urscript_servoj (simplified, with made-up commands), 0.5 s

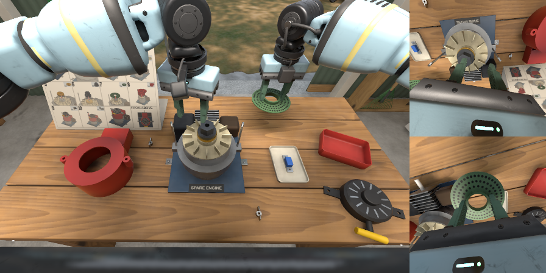R joints 120 28 -95 68 -85 90 -140, 621 -209 186, -1 -1 -100, -1 -100 1, 51. L joints 120 17 -84 92 95 -97 -122, 487 31 239, 0 0 -100, 31 95 0, 48. Torso joints 421. Base. Head 0 52. Camera 182 0 542, 62 0 -79, 0 -100 0
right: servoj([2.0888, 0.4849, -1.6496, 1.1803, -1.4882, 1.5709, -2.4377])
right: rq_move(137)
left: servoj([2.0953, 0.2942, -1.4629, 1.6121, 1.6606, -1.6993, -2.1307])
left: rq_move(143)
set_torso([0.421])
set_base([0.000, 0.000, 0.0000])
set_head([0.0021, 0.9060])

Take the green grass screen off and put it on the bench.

right: servoj([1.8868, 0.4526, -1.7110, 1.0231, -1.5665, 1.3583, -2.5516])
right: rq_move(172)
left: servoj([2.0671, 0.1876, -1.4801, 1.5158, 1.6243, -1.6709, -2.3729])
set_torso([0.422])
